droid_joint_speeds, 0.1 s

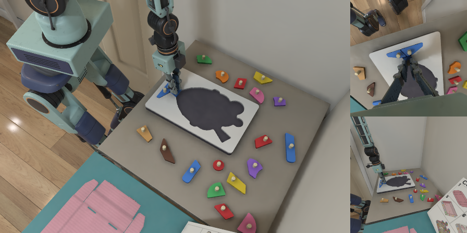R joints -14 35 -6 139 -46 -2 72, 369 39 800, 14 -2 -99, 29 96 2, 10. Torso joints 369. Base. Camera 563 -558 1634, -16 49 -86, 95 31 0

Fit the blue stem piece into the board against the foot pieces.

[-0.10, 0.05, -0.10, 0.01, 0.03, -0.08, 0.00, 0.96, 0.000, 0.000, 0.000, 0.00]
